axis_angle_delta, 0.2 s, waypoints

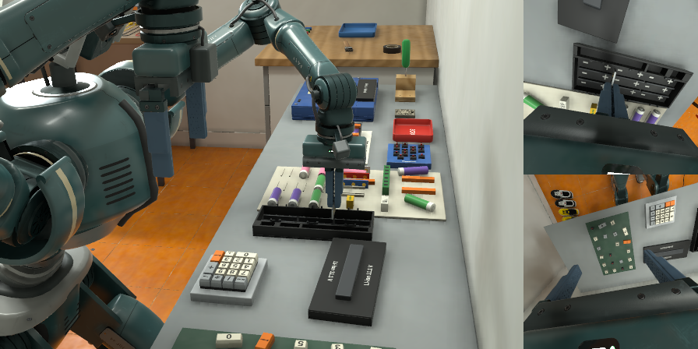R 319 -265 327, 0 0 -100, 0 100 0, 110. L 442 176 59, 0 0 -100, -100 -1 0, 2. Base. Camera 564 -907 577, -21 89 -39, 98 22 -4

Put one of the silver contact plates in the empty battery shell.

right position: 0.0 0.0 0.0
left position: -0.3 0.0 -0.7; rotation: 1.00 -0.09 0.00 3.0; gripper: 0.0
base: 0.0 0.0 0.0
